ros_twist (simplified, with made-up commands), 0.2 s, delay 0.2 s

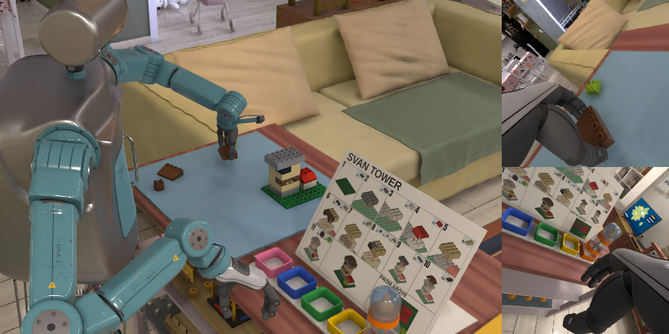R 385 -321 947, 0 0 -100, 100 0 0, 57, tips 15 10 124, 21 83 125, 4 83 125. L 391 499 859, 0 0 -100, 21 -98 0, 58, tips 15 -11 124, 21 -83 125, 4 -85 125. Base. Camera 308 -1316 1852, 7 86 -50, 100 -8 1

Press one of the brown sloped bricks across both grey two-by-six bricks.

right_twist: {linear: {x: 0.000, y: 0.000, z: 0.000}, angular: {x: 0.00, y: 0.00, z: 0.00}}
right_gripper: {position: 0.057}
right_thumb: {thumb_x: 0.000, thumb_y: 0.000, thumb_z: 0.000}
right_index: {index_x: 0.000, index_y: 0.000, index_z: 0.000}
right_middle: {middle_x: 0.000, middle_y: 0.000, middle_z: 0.000}
left_twist: {linear: {x: 0.041, y: -0.042, z: 0.034}, angular: {x: 0.01, y: 0.00, z: -0.70}}
left_gripper: {position: 0.043}
left_thumb: {thumb_x: 0.000, thumb_y: 0.000, thumb_z: 0.000}
left_index: {index_x: 0.000, index_y: 0.000, index_z: 0.000}
left_middle: {middle_x: 0.000, middle_y: 0.000, middle_z: 0.000}
cmd_vel: {linear: {x: 0.000, y: 0.000}, angular: {z: 0.00}}
